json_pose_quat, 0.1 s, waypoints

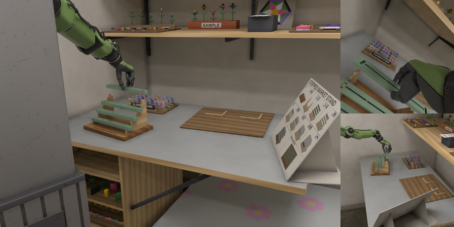R 488 -706 203, -6 -1 -100, 19 -98 0, 23, tips 16 28 124, 24 66 126, 7 65 125, -10 38 62. Base. Camera -862 192 559, 72 -63 -30, -67 -75 -3
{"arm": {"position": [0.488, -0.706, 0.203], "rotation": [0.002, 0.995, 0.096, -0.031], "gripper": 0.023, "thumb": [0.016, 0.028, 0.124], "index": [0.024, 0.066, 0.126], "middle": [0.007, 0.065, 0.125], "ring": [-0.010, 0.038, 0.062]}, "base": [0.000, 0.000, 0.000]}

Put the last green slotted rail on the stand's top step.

{"arm": {"position": [0.491, -0.702, 0.199], "rotation": [-0.003, 0.995, 0.101, -0.027], "gripper": 0.008, "thumb": [0.016, 0.034, 0.123], "index": [0.023, 0.064, 0.125], "middle": [0.007, 0.061, 0.124]}, "base": [0.000, 0.000, 0.001]}
